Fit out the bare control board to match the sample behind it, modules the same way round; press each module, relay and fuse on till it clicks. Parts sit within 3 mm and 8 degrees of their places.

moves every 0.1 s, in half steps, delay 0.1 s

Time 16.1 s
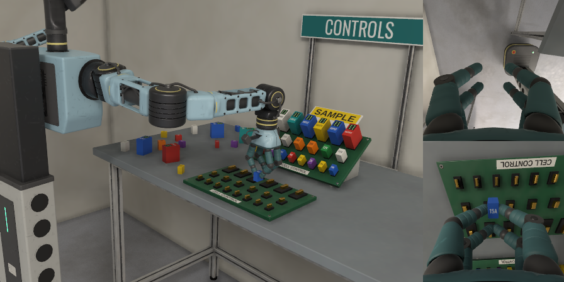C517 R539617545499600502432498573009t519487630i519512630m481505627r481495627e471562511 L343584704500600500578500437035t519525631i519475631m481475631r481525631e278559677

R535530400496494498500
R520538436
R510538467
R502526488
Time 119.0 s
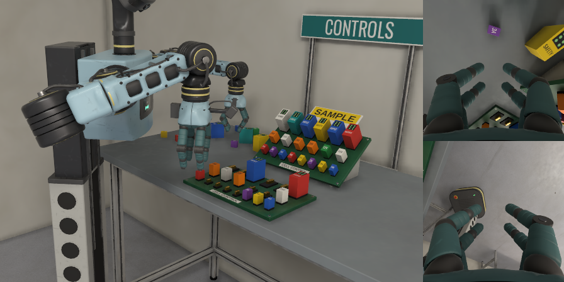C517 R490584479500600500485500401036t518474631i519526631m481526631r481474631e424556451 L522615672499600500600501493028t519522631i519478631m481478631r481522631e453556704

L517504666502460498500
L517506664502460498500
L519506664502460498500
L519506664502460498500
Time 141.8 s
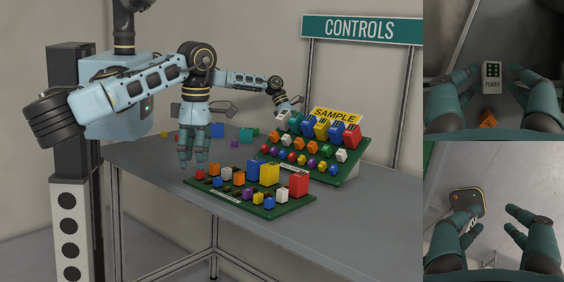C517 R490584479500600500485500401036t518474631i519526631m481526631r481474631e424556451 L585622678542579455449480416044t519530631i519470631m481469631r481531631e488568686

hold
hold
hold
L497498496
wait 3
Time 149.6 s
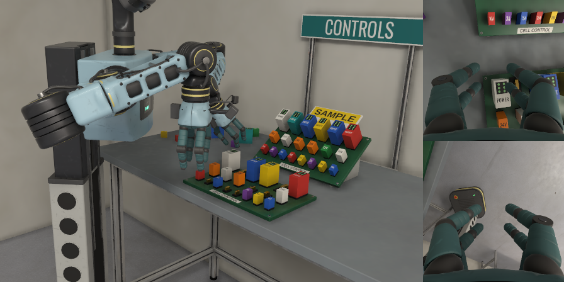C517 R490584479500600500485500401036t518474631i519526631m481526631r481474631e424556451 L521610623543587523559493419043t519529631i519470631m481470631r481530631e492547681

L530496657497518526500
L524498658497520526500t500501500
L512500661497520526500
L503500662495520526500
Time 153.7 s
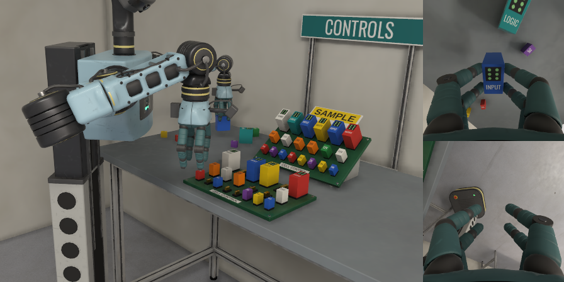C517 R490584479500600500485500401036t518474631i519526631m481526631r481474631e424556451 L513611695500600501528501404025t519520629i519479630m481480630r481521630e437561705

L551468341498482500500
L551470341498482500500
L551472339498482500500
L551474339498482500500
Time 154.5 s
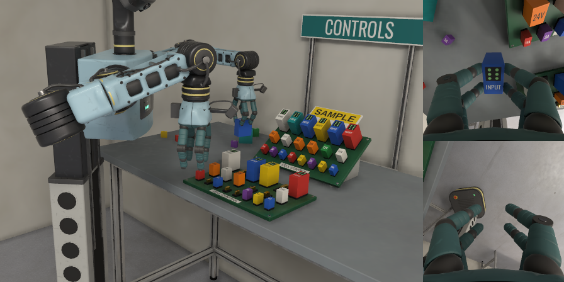C517 R490584479500600500485500401036t518474631i519526631m481526631r481474631e424556451 L530602640499600501547502412025t519520629i519479630m481480630r481521630e477546694

L553484339498482498500
L553486337496482498500
L551488337496482498500
L551490337498482498500
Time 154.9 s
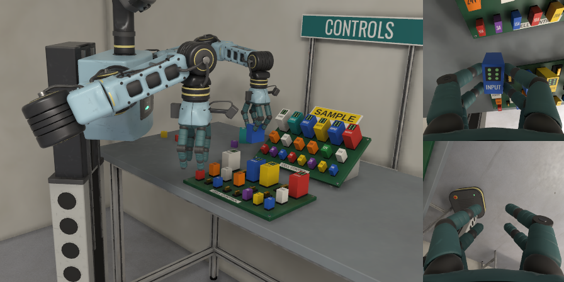C517 R490584479500600500485500401036t518474631i519526631m481526631r481474631e424556451 L540599609499600501558502418025t519520629i519479630m481480630r481521630e496541675

L551494337498482498500
L551496337498482498500
L551502339496484498500t499470484
L548508345496486498500
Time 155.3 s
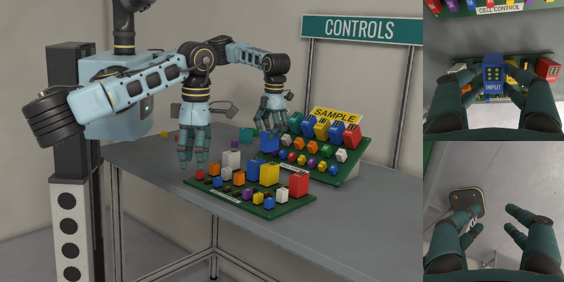C517 R490584479500600500485500401036t518474631i519526631m481526631r481474631e424556451 L548599585498600501565502424025t519520629i519479630m481480630r481521630e507541648

L541524368
L531540397499494496500
L518560440
L508574473
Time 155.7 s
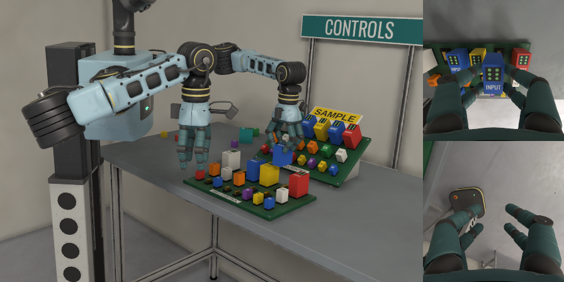C517 R490584478500600500485500401036t518474631i519526631m481526631r481474631e424556451 L554607565498600501568502427025t518520629i519479630m481480630r481521630e508546626

L501572494
L500558502
L498534502
hold
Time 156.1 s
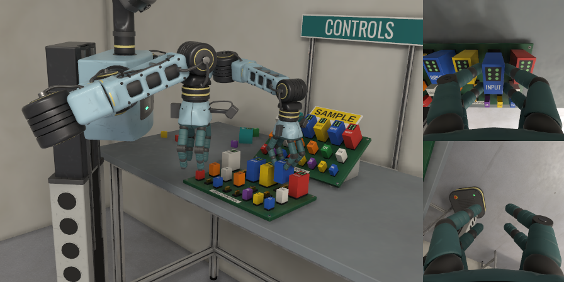C517 R490584479500600500485500401036t518474631i519526631m481526631r481474631e424556451 L555616564499600500568501427025t518520629i519479630m481480630r481521630e509552625

hold
hold
hold
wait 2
L499498504
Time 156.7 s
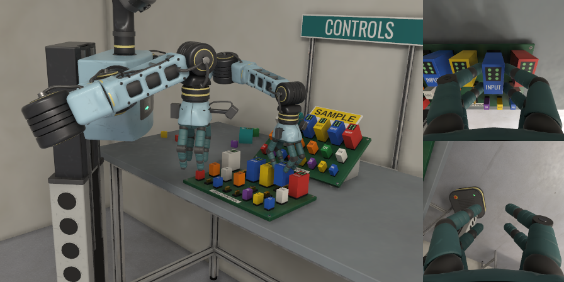C517 R490584479500600500485500401036t518474631i519526631m481526631r481474631e424556451 L555616564499600500568501427025t518520629i519479630m481480630r481521630e509552625

hold
hold
L498498504
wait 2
L498504502
L498512502500500502500
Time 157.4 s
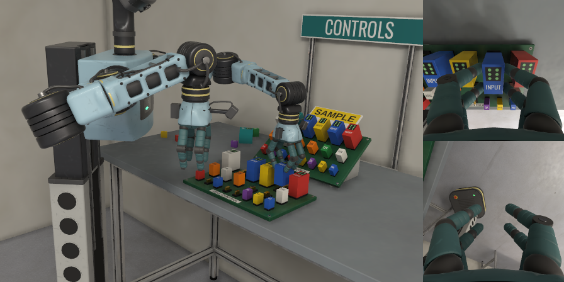C517 R490584479500600500485500401036t518474631i519526631m481526631r481474631e424556451 L555616564499600500568501427025t518520629i519479630m481480630r481521630e509552625

L496520501
L496524501
L496526501
L498528504
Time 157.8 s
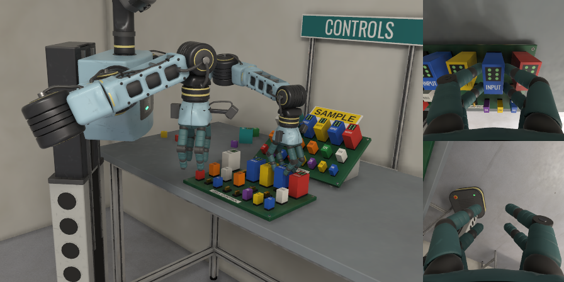C517 R490584479500600500485500401036t518474631i519526631m481526631r481474631e424556451 L555619564499600500568501427025t518520629i519479630m481480630r481521630e509554624

L498526504
hold
hold
Lt501469483i500546467
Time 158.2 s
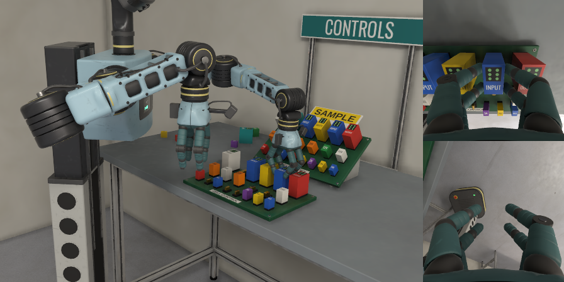C517 R490584479500600500485500401036t518474631i519526631m481526631r481474631e424556451 L555621564499600500568501427025t518520629i519480630m481480630r481521630e509555624

hold
Lt500475489i500538478m500537478r500463479
L498510504t499491497i500514495m500514495r500486495
L498506504t499501500i500499500m500499500r500501500
L498504504t500502500i500498500m500498500r500502500
L498498504
L495480505
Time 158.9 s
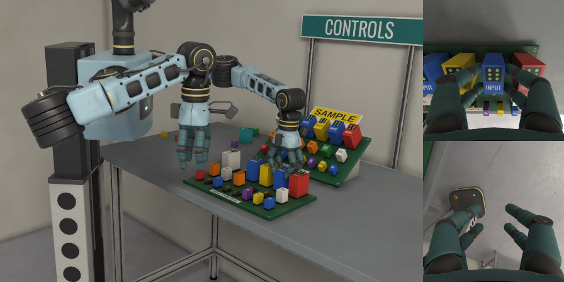C517 R490584479500600500485500401036t518474631i519526631m481526631r481474631e424556451 L555621564499600500568501427030t518523629i519477630m481477630r481523630e509555624

L492458515500496500500
L484436542498490500500e503454555
L474428575496484498500
L463436614494476497500i500499500m500498500r500499500
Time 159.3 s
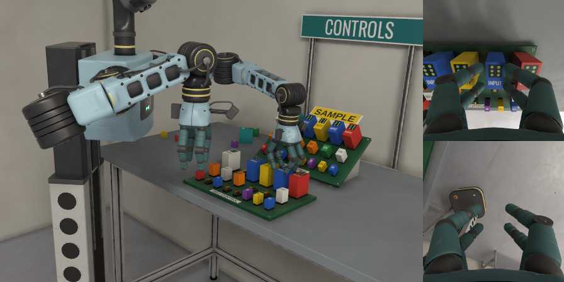C517 R490584478500600500485500401036t518474631i519526631m481526631r481474631e424556451 L553613570500600499572500430030t519523629i519477630m481477630r481524630e509548633

L457454644494470497500t500501501i500498501r500501501
L453470659494466499500t500502502m500497501r500502501
L453482665494464499500t500503502i500498501
L450488667494464501500r500502500
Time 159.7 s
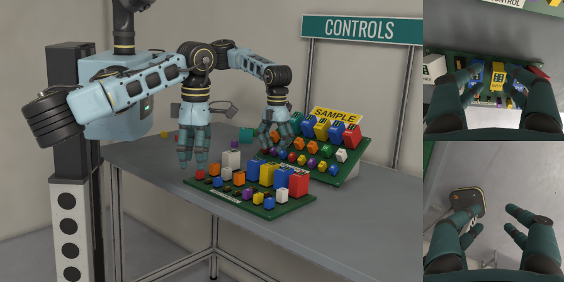C517 R490584479500600500485500401036t518474631i519526631m481526631r481474631e424556451 L548606592503600496582495443033t519525631i519475631m481475631r481525631e504542662

L454492668494464501500t500501500i500499500e413502642
L458496670494464501500r500501500e401510630
L462500669494464501500e395518614
L471504666494466501500e395526595
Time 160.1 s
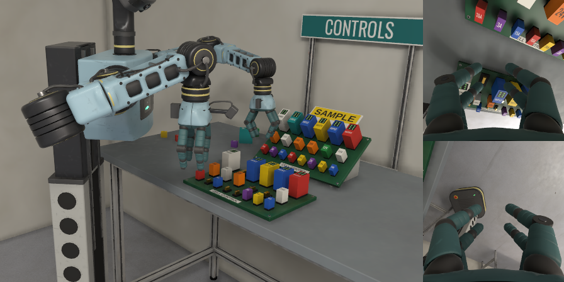C517 R490584479500600500485500401036t518474631i519526631m481526631r481474631e424556451 L541605620505600492592492462036t518526631i519474631m481474631r481526631e487544686

L480508659494466503500
L491512650496468503500
L502516641496470503500
L517520635496470503500
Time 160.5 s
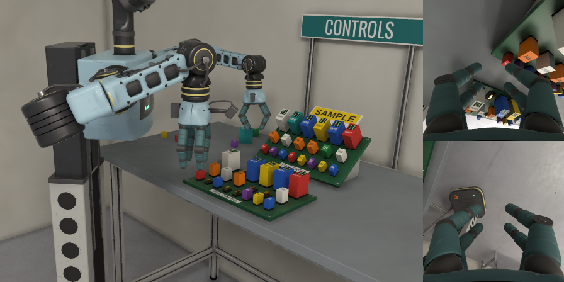C517 R490584479500600500485500401036t518474631i519526631m481526631r481474631e424556451 L538606647506599488598492481036t518526631i519474631m481474631r481526631e471549698

L529524633496470503500
L548530631495470505500
L565536625497470506500
L581542609499472506500e562500470
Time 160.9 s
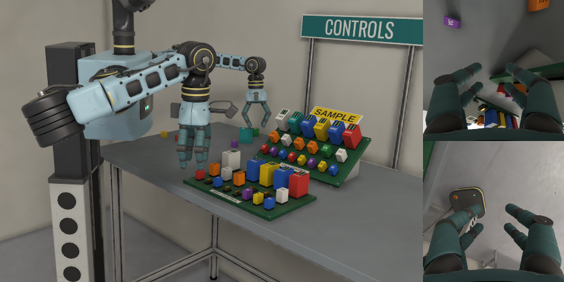C517 R490584479500600500485500401036t518474631i519526631m481526631r481474631e424556451 L545611669505599485600495498036t518526631i519474631m481474631r481526631e470552699

L590544588499474506500e583500454
L593546562501480506500e595508438
L585546541503486504500e598518428
L564544522
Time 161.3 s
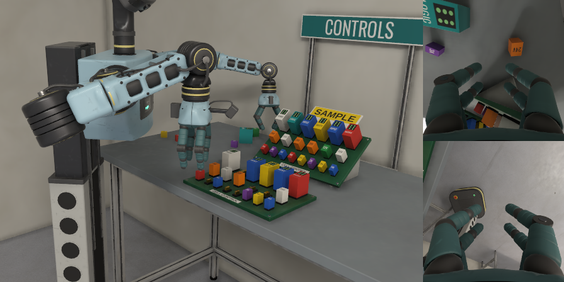C517 R490584479500600500485500401036t518474631i519526631m481526631r481474631e424556451 L560618683502599484599500512036t518526631i519474631m481474631r481526631e485553689

L539538511504496499500
L518524504
L504512502502498498500
hold
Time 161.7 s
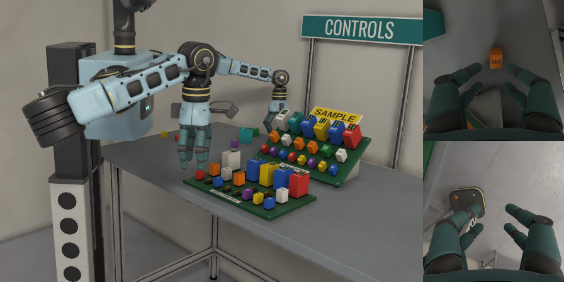C517 R490584479500600500485500401036t518474631i519526631m481526631r481474631e424556451 L567624685502599486599500515036t518526631i519474631m481474631r481526631e491556684

L498500500
hold
L500502498
L500514498500496500500
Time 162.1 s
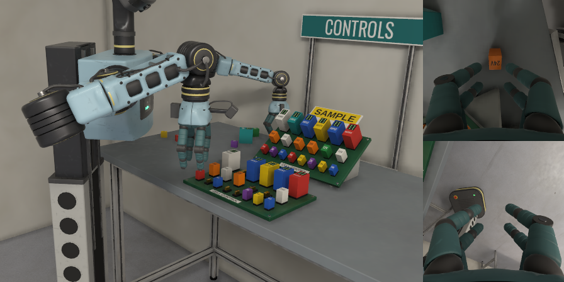C517 R490584479500600500485500401036t518474631i519526631m481526631r481474631e424556451 L567625685502599486599500515036t518526631i519474631m481474631r481526631e491556683

L502528496500494500500
L502530498500494498500
L502526498t500494500i500506500m500506500r500494500
L498516500t500488500i500512500m500512500r500488500
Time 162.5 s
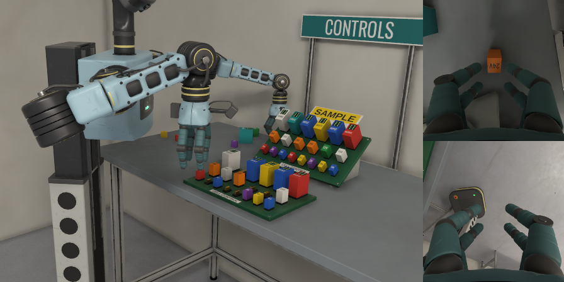C517 R490584479500600500485500401036t518474631i519526631m481526631r481474631e424556451 L568629685502599486598500518036t518526631i519474631m481474631r481526631e492558682

L498508500t500488500i500512500m500512500
Lt500497499i500504499m500505499r500496499
Lt500489495i500517493m500517493r500484493
Lt500479489i500532482m500529483r500471484
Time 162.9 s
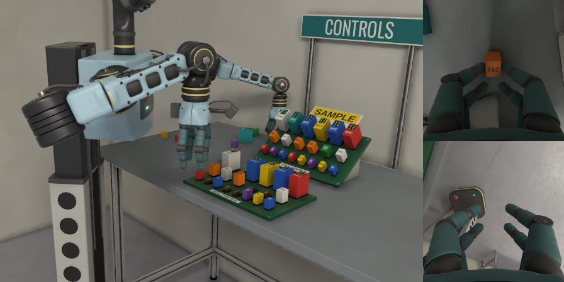C517 R490584479500600500485500401036t518474631i519526631m481526631r481474631e424556451 L568630685503599486598500518019t518517631i519482631m481485631r481516631e492558682

Lt500473485i500540474m500535475r500464476
Li500539474m500526481r500474482
Lt500474486i500540473m500526481r500474481
hold
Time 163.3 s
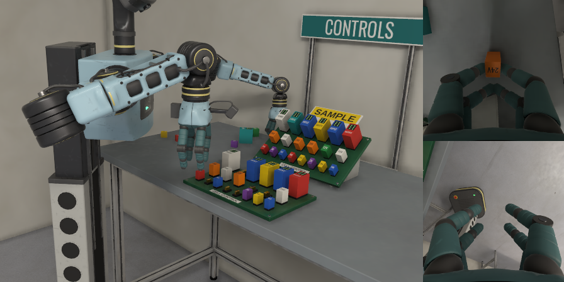C517 R490584479500600500485500401036t518474631i519526631m481526631r481474631e424556451 L568631685503599486598500518015t518515629i519483630m481496626r481505626e492558682

L496498498
hold
hold
hold
L492482497
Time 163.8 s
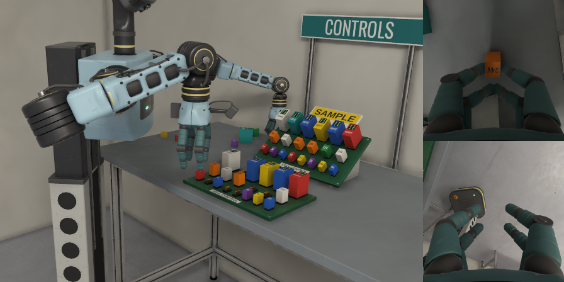C517 R490584479500600500485500401036t518474631i519526631m481526631r481474631e424556451 L568631684503599486598500518015t518515629i519483630m481496626r481505626e492558683

L482464496
L453446486500504500500
L425442474498508500500
L405446456498512500500
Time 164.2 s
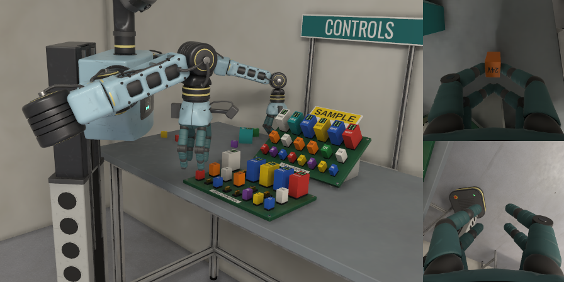C517 R490584479500600500485500401036t518474631i519526631m481526631r481474631e424556451 L562623682503599487599499516015t518515629i519483630m481496626r481505626e485554690

L401452439498516500500
L409458420498520500500
L420462403498522500500
L432464388500524502500
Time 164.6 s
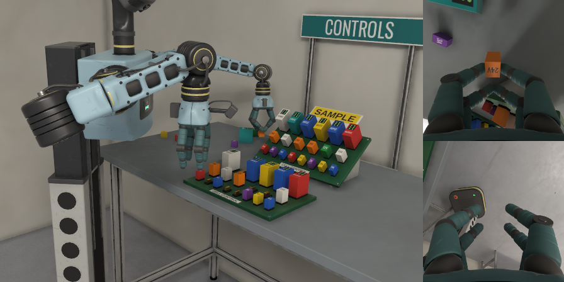C517 R490584479500600500485500401036t518474631i519526631m481526631r481474631e424556451 L546616670503599486600498506015t518515629i519483630m481496626r481505626e471552698

L441466378500526502500e498486500
L448468372502528502500e517480490
L453468367502528502500e533478482
L458470357502530502500e550474470
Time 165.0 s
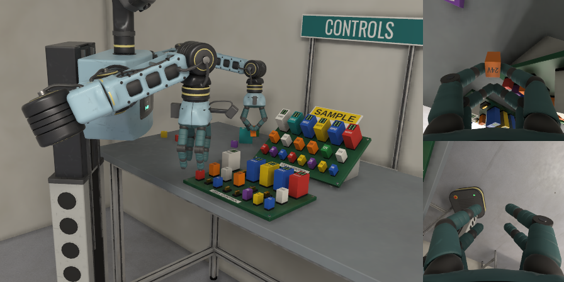C517 R490584479500600500485500401036t518474631i519526631m481526631r481474631e424556451 L537610649501599488600498491015t518515629i519483630m481496626r481505626e472549697

L461470348499530504500e566470456
L464470342499532504500
L464472338501532504500
L467476334502534502500
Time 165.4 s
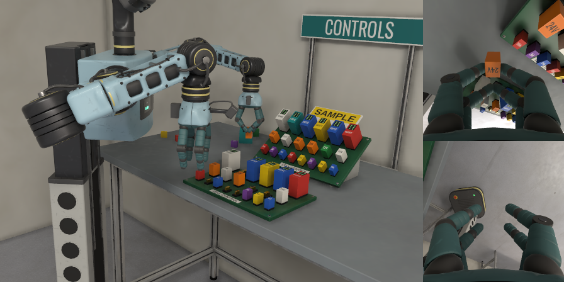C517 R490584479500600500485500401036t518474631i519526631m481526631r481474631e424556451 L530605623497599489596500473015t518515629i519483630m481496626r481505626e484544688

L471480333500534502500
L473484333499534504500t500475487i500541472e586472382
L477490334499536504500
L483502332499536504500
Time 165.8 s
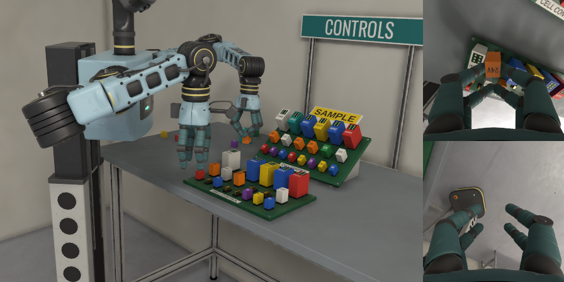C517 R490584479500600500485500401036t518474631i519526631m481526631r481474631e424556451 L526602595494599492589502454015t518515629i519484630m481496626r481505626e499539669

L489516333498538504500
L500540345498538504500
L510562362498536504500
L516576393498530502500
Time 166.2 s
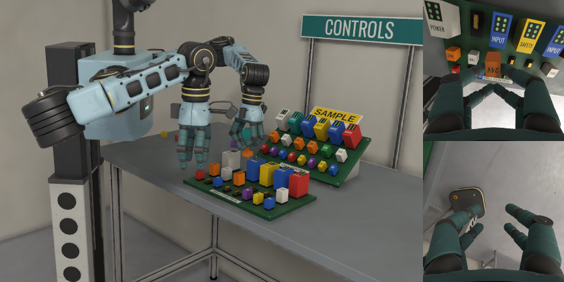C517 R490584478500600500485500401036t518474631i519526631m481526631r481474631e424556451 L526610565488599495575506434015t518515629i519484630m481496626r481505626e508543643

L516580425496522501500
L510570457496514499500
L505554480
L501532492
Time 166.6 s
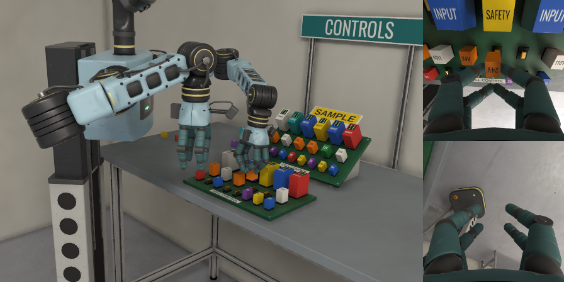C517 R490584479500600500485500401036t518474631i519526631m481526631r481474631e424556451 L528621558487599495569506428015t518515629i519484630m481496626r481505626e509551631

hold
hold
hold
hold
hold
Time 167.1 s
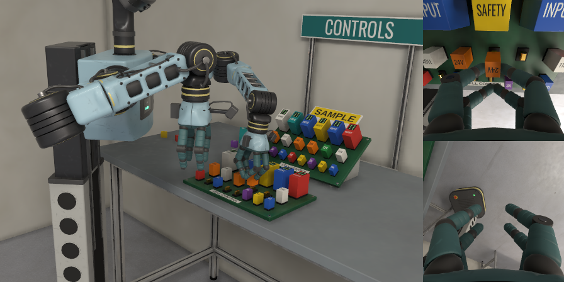C517 R490584479500600500485500401036t518474631i519526631m481526631r481474631e424556451 L528622557488599495569505428015t518515629i519484630m481496626r481505626e509552631

hold
L499500504
hold
hold
L498498504
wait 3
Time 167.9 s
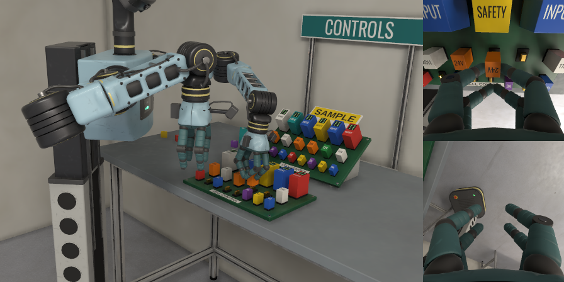C517 R490584479500600500485500401036t518474631i519526631m481526631r481474631e424556451 L528622557488599495569505428015t518515629i519484630m481496626r481505626e510552631

L499502504498500502500
L499508504t500475488i500541471
L498516504
L498520504
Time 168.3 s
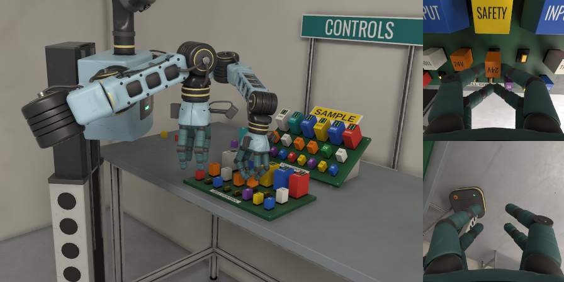C517 R490584479500600500485500401036t518474631i519526631m481526631r481474631e424556451 L528624558487599494569505428015t518515630i519484630m481496626r481505626e510553632

L498526502
L498532502
L498530504
Lt500473485i500539474
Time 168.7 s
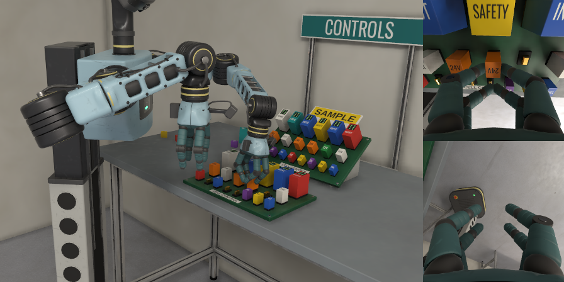C517 R490584479500600500485500401036t518474631i519526631m481526631r481474631e424556451 L528627558488599494569504428015t518515630i519484630m481496626r481505626e510554631

hold
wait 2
L498508504t500480491i500532483m500521487r500479487
L498502504t500493498i500512496m500507497r500493497
L498500504t500501500i500499500m500499500r500501500
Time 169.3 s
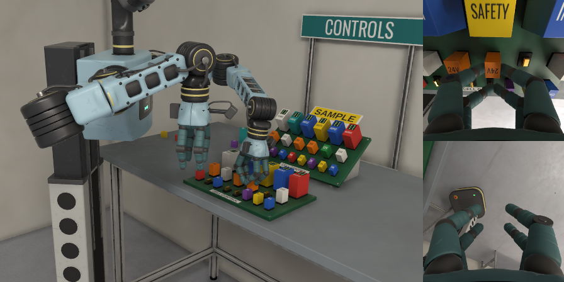C517 R490584479500600500485500401036t518474631i519526631m481526631r481474631e425556451 L528627558488599494569504428015t518515629i519483630m481495626r481505626e510554631

L498496504498500502500t500503500i500497500m500497500r500503500
L498480504
L495456505t500499500i500500499m500500499r500500499
L495430520500496500500t500506500i500495500m500491501r500509501
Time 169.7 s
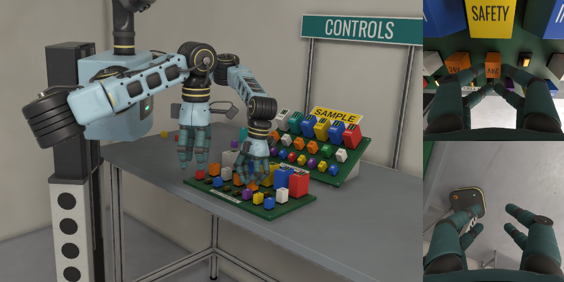C517 R490584479500600500485500401036t518474631i519526631m481526631r481474631e424556451 L528625558487599494569504428022t518518629i519480630m481492627r481508627e510553632

L494418544502490500500t500508501m500487503r500513503
L491426586504474501500t500507501i500495501m500486504r500514504e489444583
L490444624506458499500m500489503r500510503e482452613
L488468654510440499500m500493502r500506502e469462635
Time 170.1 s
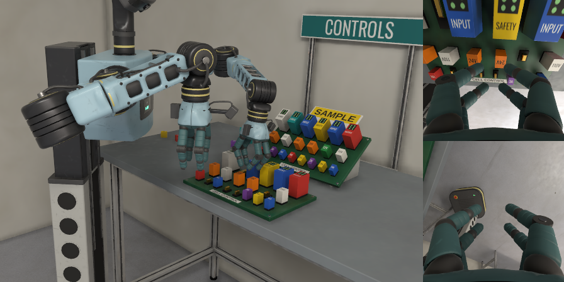C517 R490584478500600500485500401036t518474631i519526631m481526631r481474631e424556451 L528612567488599493575504434033t518525630i519476631m481481630r481520629e508544645

L487486666512426500500i500499500r500504501e456474638
L488496672512418500500i500499500m500497501e442480636
L492500670512414498500e431488630
L496502671510414497500e419496625
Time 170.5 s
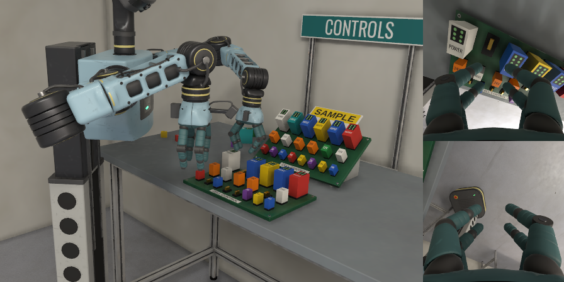C517 R490584479500600500485500401036t518474631i519526631m481526631r481474631e424556451 L527610595493600494596505472034t518525630i519475631m481475631r481525631e499540670

L498504671510412497500
L502504672508412497500t501501501
L506506670508412497500
L510506671509414495500
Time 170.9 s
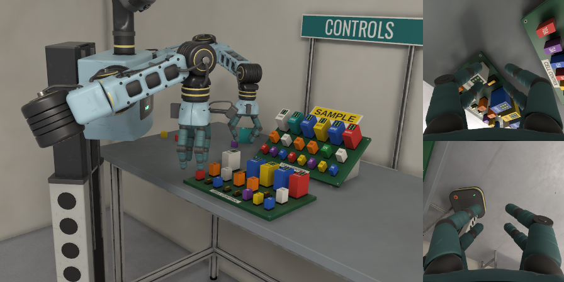C517 R490584479500600500485500401036t518474631i519526631m481526631r481474631e424556451 L528610624497600496597503524035t518526631i519475631m481475631r481525631e483543689

L514508671507412495500
L519508670507412493500
L521510670505412493500
L525510669505412493500
